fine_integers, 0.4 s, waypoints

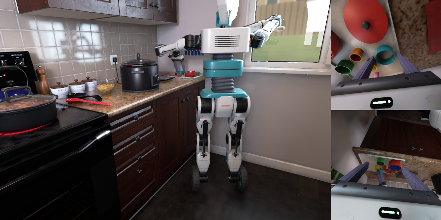R 367 -8 1084, 32 56 -77, -87 50 0, 128. L 586 297 951, 26 -22 -94, 67 75 0, 84. Base. Camera -1555 357 1226, 95 5 -31, 4 -100 -3
36733,-818,108418,-12508,21664,4585,12800,58643,29711,95076,10032,26266,-1694,8405,0,0,0

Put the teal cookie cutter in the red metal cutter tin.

36735,-817,108419,-12508,21663,4583,12800,58632,29718,95087,10028,26273,-1692,7599,-6,0,0
